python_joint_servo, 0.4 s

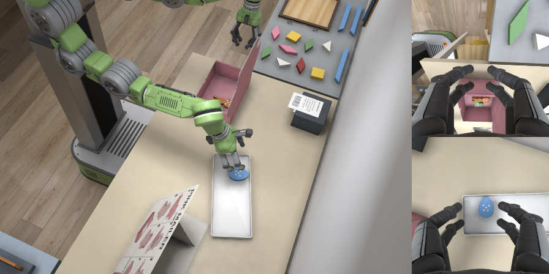R joints 8 11 67 27 44 -103 94, 679 -233 108, 37 15 -92, 36 -93 -1, 65, tips 19 -40 146, 18 41 146, -18 41 146, -18 -40 147. L joints 15 -4 77 40 78 -154 -123, 523 260 111, 0 -21 -98, 100 2 0, 24, tips 18 20 146, 18 -20 147, -18 -20 147, -18 19 147. Torso joints 671. Base. Camera 801 -836 1179, -19 50 -85, 92 39 2
right.servo_j([0.146, 0.199, 1.167, 0.477, 0.766, -1.791, 1.642])
right.gripper.move(0.065)
right.move_thumb(0.019, -0.040, 0.146)
right.move_index(0.018, 0.041, 0.146)
right.move_middle(-0.018, 0.041, 0.146)
right.move_ring(-0.018, -0.040, 0.147)
left.servo_j([0.254, -0.073, 1.341, 0.700, 1.361, -2.686, -2.151])
left.gripper.move(0.024)
left.move_thumb(0.018, 0.020, 0.146)
left.move_index(0.018, -0.020, 0.147)
left.move_middle(-0.018, -0.020, 0.147)
left.move_ring(-0.018, 0.019, 0.147)
torso.move(0.671)
base.move(0.000, 0.000, 0.000)

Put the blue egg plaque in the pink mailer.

right.servo_j([0.148, 0.310, 1.043, 0.432, 0.701, -1.693, 1.623])
right.gripper.move(0.066)
right.move_thumb(0.019, -0.041, 0.146)
right.move_index(0.018, 0.041, 0.147)
right.move_middle(-0.018, 0.040, 0.146)
left.servo_j([0.255, -0.076, 1.345, 0.698, 1.364, -2.688, -2.150])
left.move_thumb(0.018, 0.020, 0.147)
left.move_ring(-0.018, 0.020, 0.147)
